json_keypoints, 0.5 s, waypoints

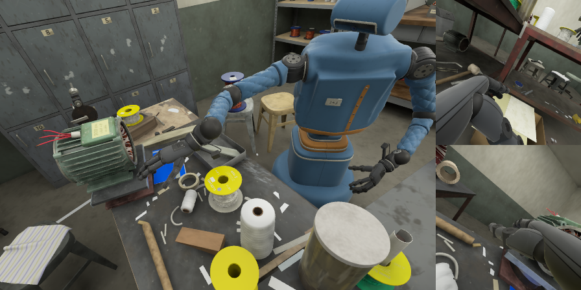R 720 -686 862, 25 -39 -89, 47 -75 46, 46, tips 77 70 97, 32 132 107, 6 132 118, -16 82 120. L 386 52 546, -19 -86 -48, -98 20 4, 96, tips 17 13 122, 29 -106 123, 6 -107 125, -18 -107 121. Camera 1133 -390 1369, -74 -19 -64, -17 98 -10
{"right": {"points": [690.3, -639.3, 968.0, 704.5, -661.5, 846.4, 735.8, -710.8, 876.9], "thumb": [76.7, 69.6, 97.2], "index": [32.0, 131.9, 106.9], "middle": [5.6, 132.1, 117.8], "ring": [-15.7, 81.8, 120.1]}, "left": {"points": [409.1, 154.4, 603.4, 329.0, 63.2, 548.3, 442.6, 40.3, 543.3], "thumb": [16.8, 12.6, 122.0], "index": [29.1, -105.9, 123.5], "middle": [5.6, -106.9, 124.6], "ring": [-18.0, -107.0, 121.0]}}

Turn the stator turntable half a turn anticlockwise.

{"right": {"points": [690.0, -639.8, 968.3, 713.9, -677.2, 856.1, 725.9, -696.0, 867.7], "thumb": [54.0, 90.4, 88.3], "index": [31.6, 125.7, 112.1], "middle": [5.6, 78.4, 117.5], "ring": [-16.6, 89.5, 114.7]}, "left": {"points": [408.7, 154.2, 602.8, 328.7, 62.9, 547.6, 442.3, 39.9, 543.0]}}
